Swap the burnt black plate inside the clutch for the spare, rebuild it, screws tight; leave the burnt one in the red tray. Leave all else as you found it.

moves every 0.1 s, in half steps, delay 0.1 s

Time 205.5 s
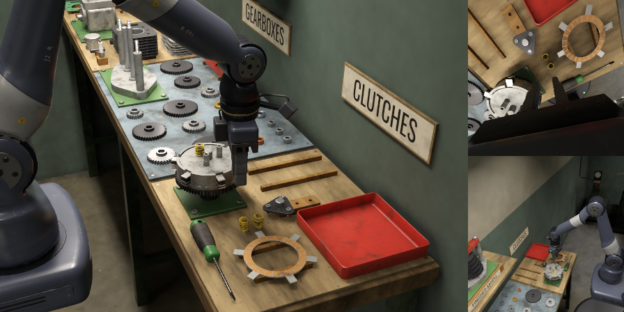C530 R503649490500600500510500401028e447535465

R437456584500578500500
R437480584500578500500
R442496575500572500500
R455508559500562500500
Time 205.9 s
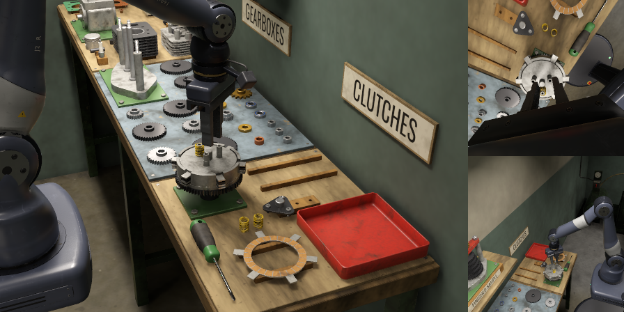C530 R489641508500600500454500411028e436531468

R474518534500546500500
R489526514502530500500
R498534502502516500500
R498536498
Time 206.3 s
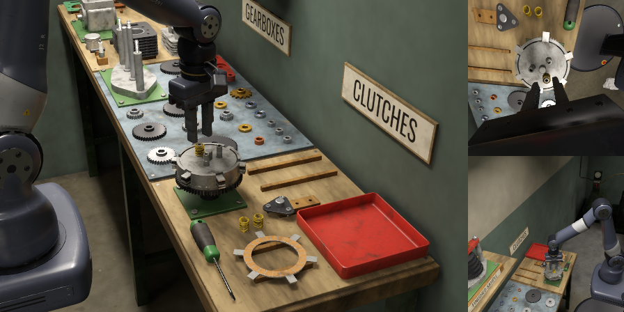C530 R484645514500600500429500429028e435532472

R498524498
R500508498500498500485
R500500498
hold
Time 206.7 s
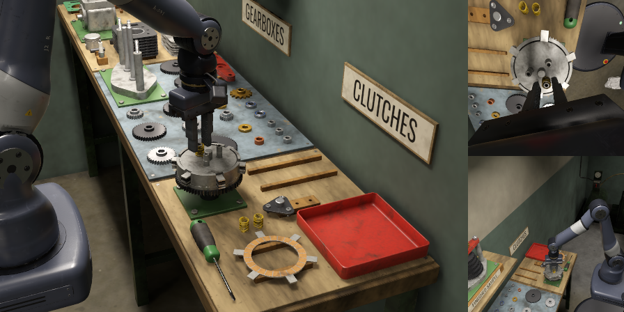C530 R484650514500600500429500430020e438533474

hold
hold
R498498500500500500495
hold
hold
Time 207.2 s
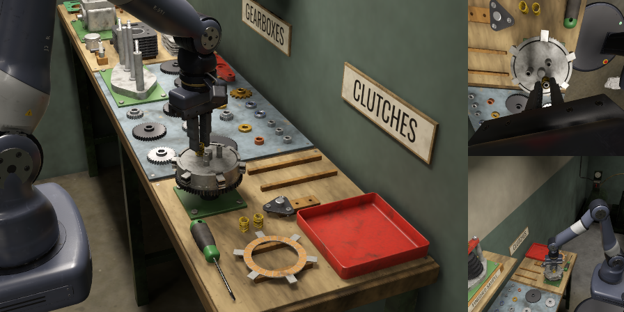C530 R484649514500600500429500430017e438533474

hold
R500478498
R500456498
R500450498
R500454498500498500500
